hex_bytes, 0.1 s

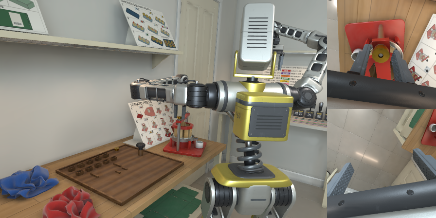R 578 4 1306, 0 100 0, -100 0 -7, 110. L 103 300 1305, 0 100 0, -81 0 59, 39. Base. Camera 522, 1 20 98, 100 -4 0

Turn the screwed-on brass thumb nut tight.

80080080080080080000080B802804806803707A44800800800
